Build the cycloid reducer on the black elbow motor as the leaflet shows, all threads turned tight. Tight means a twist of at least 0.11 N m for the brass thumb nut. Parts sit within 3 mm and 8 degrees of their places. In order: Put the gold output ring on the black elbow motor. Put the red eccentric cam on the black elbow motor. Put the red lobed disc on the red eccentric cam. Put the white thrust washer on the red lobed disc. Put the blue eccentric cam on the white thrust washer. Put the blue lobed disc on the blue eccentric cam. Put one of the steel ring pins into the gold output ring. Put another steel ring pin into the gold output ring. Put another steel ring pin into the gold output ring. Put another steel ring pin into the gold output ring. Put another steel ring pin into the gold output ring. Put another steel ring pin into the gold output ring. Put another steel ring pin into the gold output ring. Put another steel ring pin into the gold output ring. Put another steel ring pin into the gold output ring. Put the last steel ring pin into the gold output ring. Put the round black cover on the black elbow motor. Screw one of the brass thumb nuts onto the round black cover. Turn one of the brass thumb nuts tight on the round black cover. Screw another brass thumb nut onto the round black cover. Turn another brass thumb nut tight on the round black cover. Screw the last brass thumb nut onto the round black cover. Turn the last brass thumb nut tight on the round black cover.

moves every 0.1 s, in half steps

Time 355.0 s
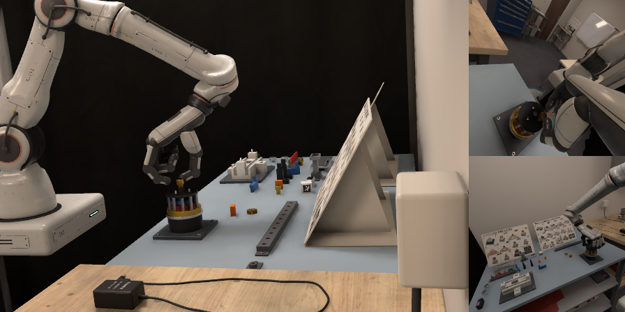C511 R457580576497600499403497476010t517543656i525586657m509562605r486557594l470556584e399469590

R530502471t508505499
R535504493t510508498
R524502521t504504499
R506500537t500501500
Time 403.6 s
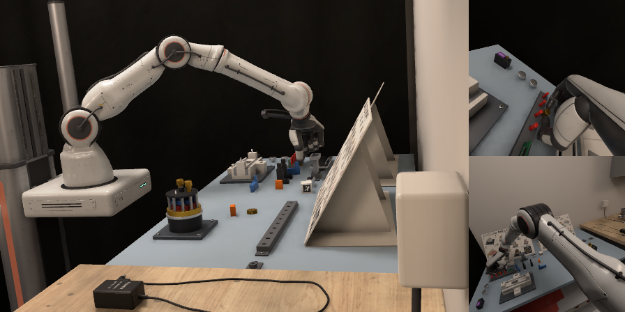C511 R551606727502600505527494596008t524545654i525588656m509561605r486557594l470556585e453500675

hold
Ri501495500
Rt500498501i500499500
Rt500500499i500498499m500500499r500500499l501500499
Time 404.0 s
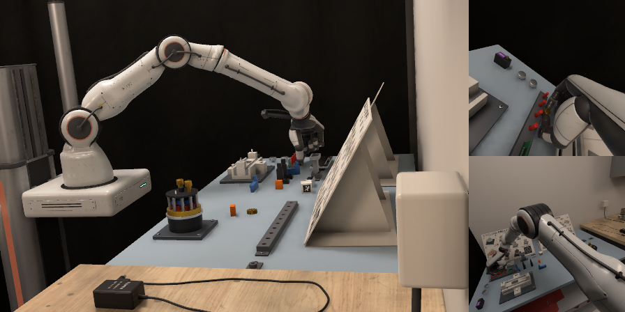C511 R551606727502600505528494596003t524548655i525584657m509561605r486557594l470556585e453500675

Rt501502499i501497498m500500496r500500496l501500496
R498490499m500499495
R498480499t501503499i501496499m500500495r500500496l501501496
R498458499t500503499m500500495r500500496l501501496
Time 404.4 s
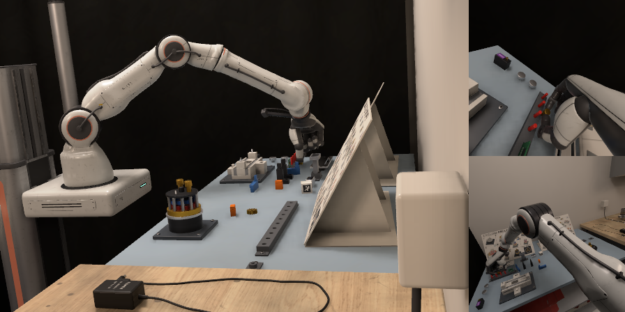C511 R551604727502600505527494596002t525548654i526583656m509561600r486557590l470556581e453500675

R497436497500502500500m500500495r500500496
R489416485500512500500t500504499m500500496r500501496l500501497
R478410465499524502500m500500496r500501496l500501497
R464424441499530502500m500501497l500501497
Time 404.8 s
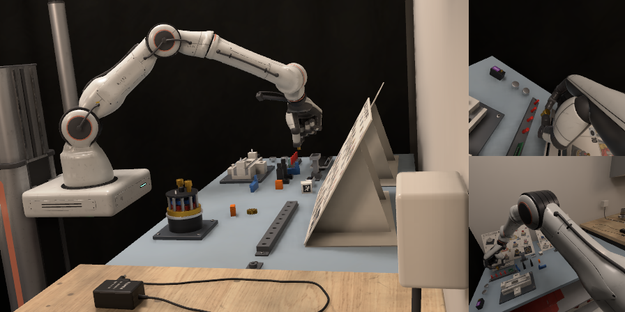C511 R550588724503600505536494593002t524549654i526582657m509561595r486557585l470558576e445489673

R452454419500530500500i500496498m500501497r499501497
R444478408500528500500
R441486403499528502500m500501499r499502499l500501499
R441488403499528502500
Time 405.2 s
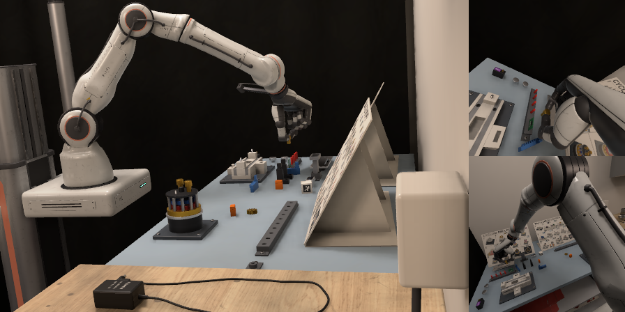C511 R538581705504600505557493582002t524549654i526582657m509562592r486558582l470558574e429474665

R443490404497526501500
R443490404497526503500
R443490404497526503500
R442488401499526502500
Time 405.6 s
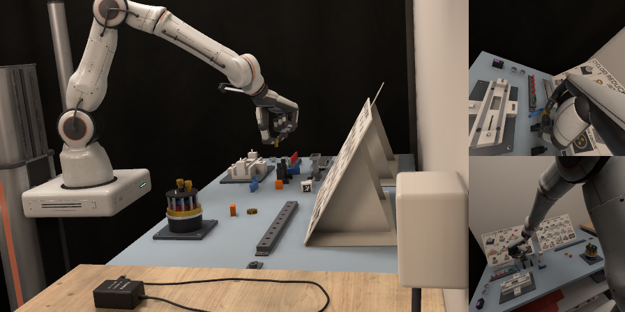C511 R526579684505600504573493568002t524549654i526582657m509563592r486559582l469559574e413466660

R442488401499526502500
R443488404497528503500
R444488407497528503500
R443488404497526503500
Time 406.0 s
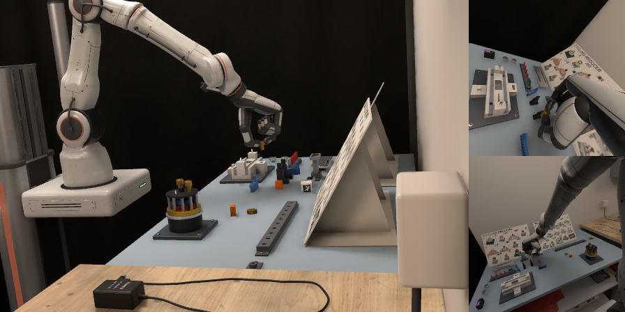C511 R514577663506600503586493551002t524549654i526582657m509563592r486559582l469559574e398461658

R443490404497526503500
R444490402497526503500
R445490405498526504500
R445490405498526504500
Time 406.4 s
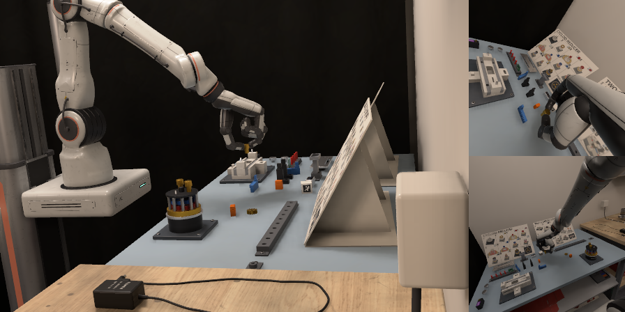C511 R502575642507600502594493533002t524549654i526582657m509563592r486559582l469559574e387460659

R446490403497526503500
R444490402497528501500
R445490405497528503500
R446488403497526503500
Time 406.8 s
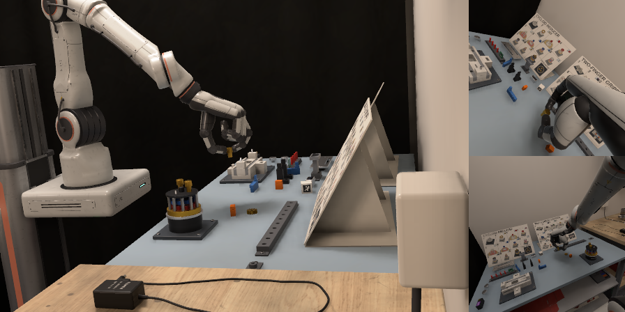C511 R489573621507600501599493512002t524549654i526582657m509563592r486559582l469559574e379459662

R446488403498526504500
R446490403498528504500
R447490401497528503500
R446488403497528503500
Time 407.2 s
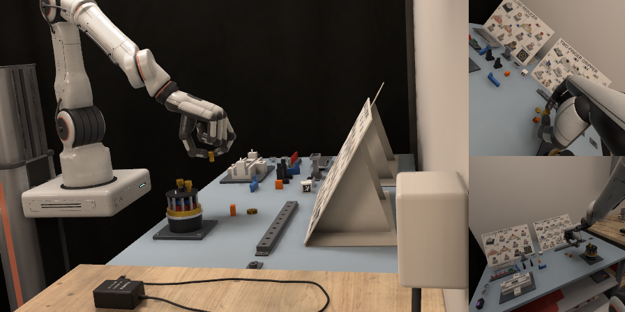C511 R477570600507600500599493491002t524549654i526582657m509563592r486559582l469559574e378459664

R444488402497526503500
R444490402497526503500
R447490401498528504500
R450500404499530502500
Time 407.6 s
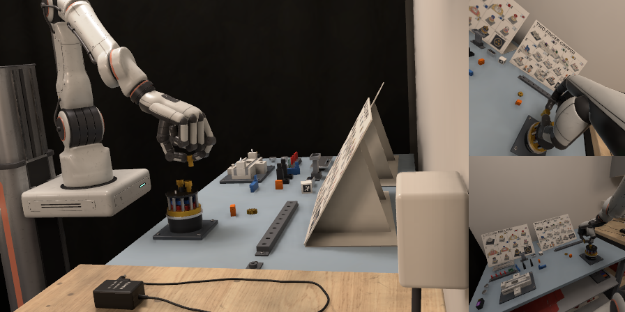C511 R465568579507600499595493471002t524549654i526582657m509563592r486559582l469559574e379459663

R451516412497532501500
R464538437497526503500
R484552471497516503500
R497544492497508503500
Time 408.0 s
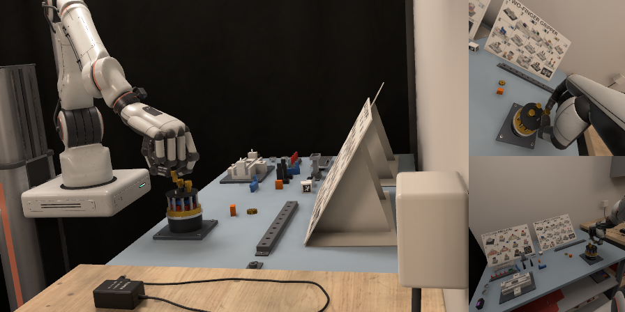C511 R457575566506600498588494454002t524549654i526582657m509563592r486559582l469559574e382460657

R501518498
hold
hold
hold
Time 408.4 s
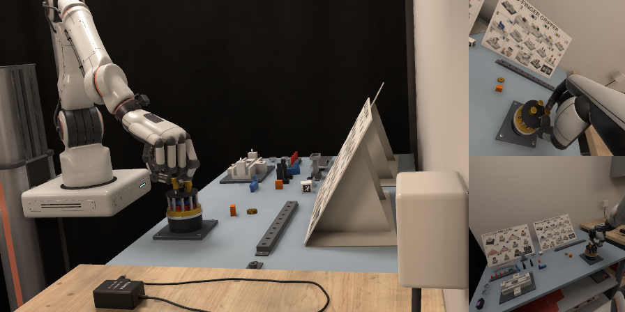C511 R457578566505600497588494453002t524549654i526582657m509563592r486559582l469559574e383460656

hold
hold
R502500501
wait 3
R497500503501502498500
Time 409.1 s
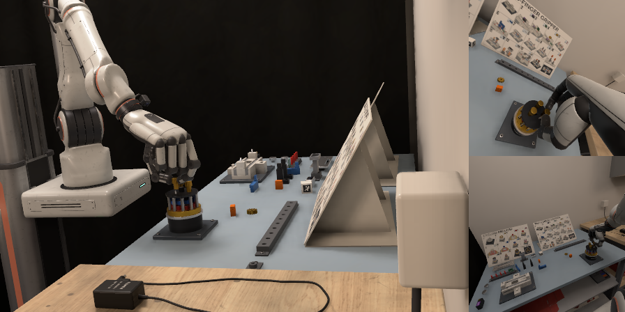C511 R458578566505600496588494453002t524549654i526582657m509563592r486559582l469559574e383460656

R494502504
R494504504501502498500
hold
R499502502
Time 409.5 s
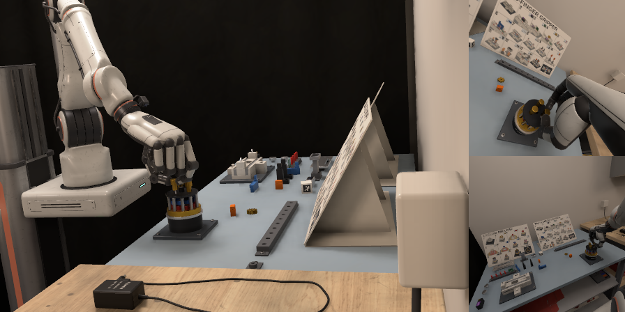C511 R457579566506600497587493452002t524549654i526582657m509563592r486559582l469559574e383460656

R500504500
R500504500
R500502500
R499502502
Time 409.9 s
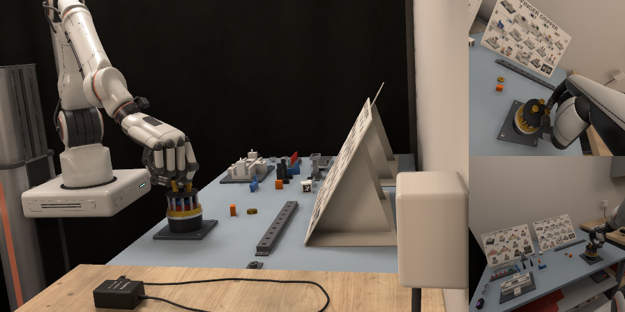C511 R457579566506600497587493452002t524549654i526582657m509563592r486559582l469559574e383460655

hold
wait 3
R500500500
hold
hold
